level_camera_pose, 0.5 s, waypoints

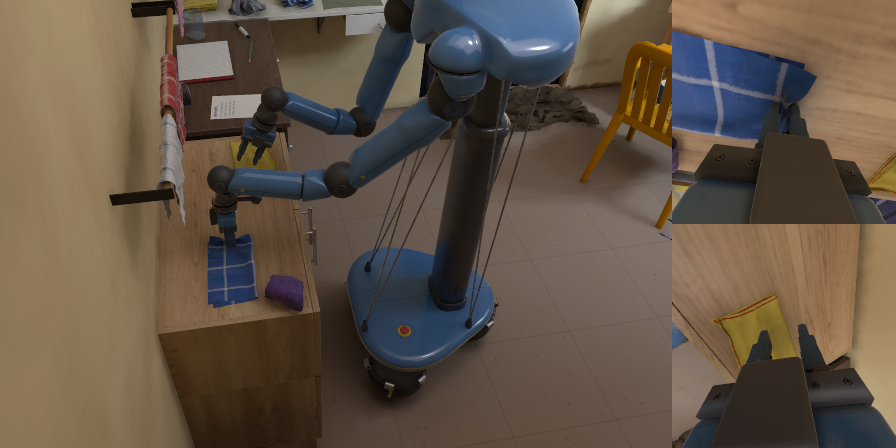R -261 1210 1498, -41 91 -7, -90 -42 -7, 40. L -294 1310 1246, 0 100 -4, -17 4 98, 16. Base. Camera 2124, 1 71 71, 100 -1 0
R435803625459591493410458493040 L426828561500600496483504598016 B500500500

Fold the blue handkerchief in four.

L427828559501600490483510598000
